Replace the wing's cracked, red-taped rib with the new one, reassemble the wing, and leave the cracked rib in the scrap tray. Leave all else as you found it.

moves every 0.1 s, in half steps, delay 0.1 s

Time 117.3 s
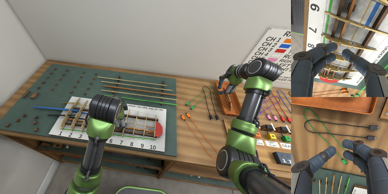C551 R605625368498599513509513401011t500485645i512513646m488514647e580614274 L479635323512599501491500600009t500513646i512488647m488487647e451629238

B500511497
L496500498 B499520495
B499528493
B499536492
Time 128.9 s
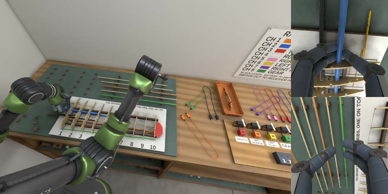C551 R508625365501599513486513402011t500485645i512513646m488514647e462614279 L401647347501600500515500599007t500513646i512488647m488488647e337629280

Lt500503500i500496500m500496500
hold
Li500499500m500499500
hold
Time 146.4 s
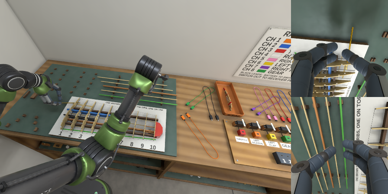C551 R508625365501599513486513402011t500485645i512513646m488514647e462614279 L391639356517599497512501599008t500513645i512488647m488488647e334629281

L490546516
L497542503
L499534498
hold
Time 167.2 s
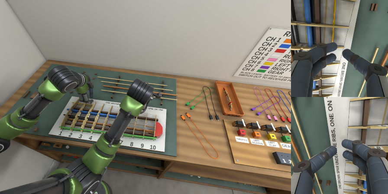C551 R505638354500600510488510401009t500487646i512513647m488513646e456621269 L434638363500600505512495599009t500514645i512487647m488487647e366617298

R579496606486502499500 L558496613494500499500
R571502594486502499500 L551504601494500499500
R557516577 L540518581494500499500
R539530551494502499500 L527532555
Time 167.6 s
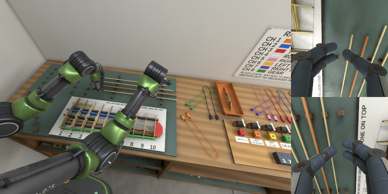C551 R517639371500600501487501401009t500487646i512513647m488513646e467609285 L443639381500600500512500599009t500514645i512487647m488487647e376607311

R519540526 L514540527
R505540509 L505540509
R498536501 L500536500
R497526497 L497526497
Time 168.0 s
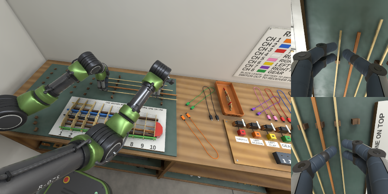C551 R520646374500600500486500401009t500487646i512513647m488513646e468607287 L445646384500600500512500599009t500514645i512487647m488487647e377605313

hold
hold
hold
hold
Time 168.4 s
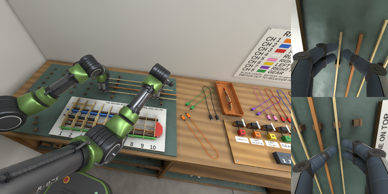C551 R520648374500600500486500401009t500487646i512513647m488513646e468607287 L445648384500600500512500599009t500514645i512487647m488487647e377605312

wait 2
R497504500 L497506500500502500500
R496510501500498500500 L497512500
R496514501 L496516498
R497514500 L496514498
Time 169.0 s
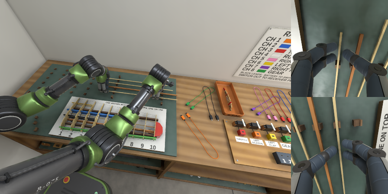C551 R520649374500600500487500401009t500487646i512513647m488513646e468607287 L445649384500600500513500599009t500514645i512487647m488487647e377606312

R496510498 L496510498
R497508497 L499508498
hold
hold
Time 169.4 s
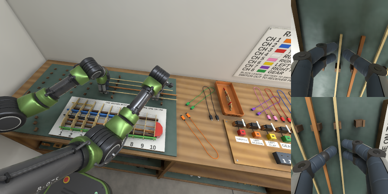C551 R520651374500600500487500401009t500487646i512513647m488513646e468607287 L445651384500600500513500599009t500514645i512487647m488487647e376606312

hold
R497498500
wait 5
R496496498
hold
hold
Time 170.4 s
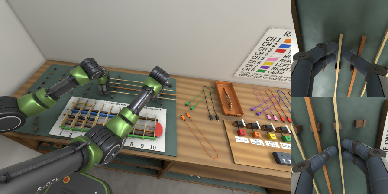C551 R520651374500600500487500401009t500487646i512513647m488513646e468607287 L445652384500600500513500599009t500514645i512487647m488487647e376606312

hold
Rt500504500i500495500m500497500 Lt500496500i500505500m500504500
Rt500505500m500496500 Lt500495500m500505500
Rt500505500i500494500m500496500 Lt500495500i500506500m500505500
Rt500505500i500494500m500496500 Lt500495500i500506500m500505500
Rt500500499i500499499m500496500 Lt500499499i500502499m500501499
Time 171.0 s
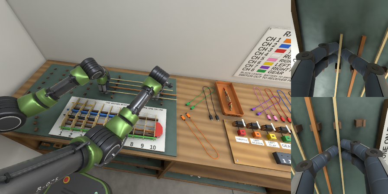C551 R520651374500600500487500401002t500490646i512509647m488510646e468607287 L445652384500600500513500599002t500510646i512491647m488491647e376606312

Rt500502499i500497499m500499500 Lt500496498i500504498m500503499
Rt500505498i500495498m500498499 Lt500495497m500503498
Rt500507498i500494498 Li500504498
R497498500499500498500t500506498m500497499
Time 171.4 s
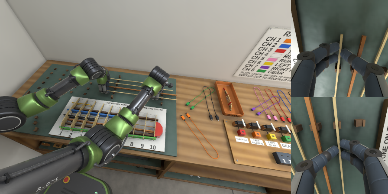C551 R520651374500600500487500401001t500491646i512508647m488509647e468607287 L445652384500600500513500599000t500510645i512492647m488492647e376606312

R497498500493500501500 L497498500494500499500m500503499
R498496501488500502500 L497496500490500500500
R498492501490500500500m500497498 L497494500490500500500
R497490500 L497494500
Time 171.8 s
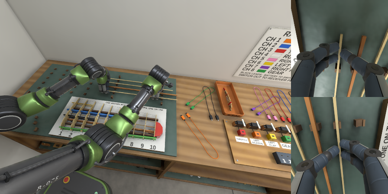C551 R520651374499600496487496401000t500491646i512508647m488509647e469605289 L445651384500600497513503599000t500509645i512492647m488492647e377604314

L497494500
hold
hold
R499498498
